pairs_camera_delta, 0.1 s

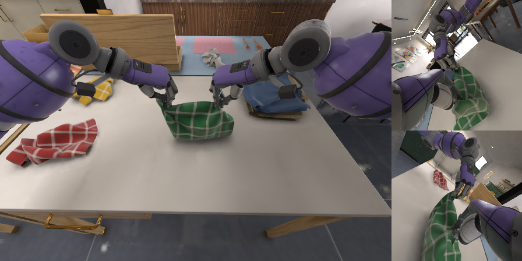R 70 -80 437, -9 46 88, -94 -34 9, 0, tips 15 42 123, 22 53 126, 3 48 124, -12 47 121. L -89 -80 437, 12 46 88, -97 23 2, 0, tips 13 -61 115, 22 -51 123, 3 -55 124, -13 -51 122. Base. Head 0 50. Camera 1249, 0 -64 -77

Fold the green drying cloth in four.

R: position x=+0 y=+25 z=+3 rotation rx=-0.6 ry=-0.7 rz=-1.9 thumb thumb_x=+5 thumb_y=+33 thumb_z=-18 index index_x=-3 index_y=-27 index_z=-13 middle middle_x=+2 middle_y=-9 middle_z=-5 | L: position x=+1 y=+25 z=+2 rotation rx=-0.7 ry=-0.2 rz=+1.3 thumb thumb_x=+6 thumb_y=-11 thumb_z=-7 index index_x=-2 index_y=+15 index_z=-8 middle middle_x=+1 middle_y=+9 middle_z=-4 ring ring_x=+0 ring_y=+0 ring_z=+0 | head pan=+0.1 tilt=-0.2
